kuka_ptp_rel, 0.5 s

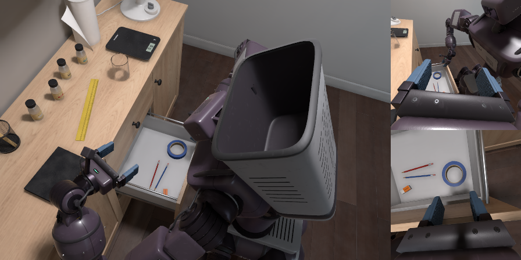R joints 24 81 -59 134 -17 -58 -80, 380 -331 566, 47 0 -88, 0 -100 0, 55. L joints 66 46 10 131 -48 81 -28, 511 143 1060, -40 -90 -17, -91 41 0, 94. Torso joints 68. Camera 265 480 1835, 8 -55 -83, -95 -29 10

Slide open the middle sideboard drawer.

R: PTP_REL {A1 2.71, A2 0.42, A3 0.29, A4 0.14, A5 3.49, A6 0.94, A7 -2.20}
R: GRIP(54.9)
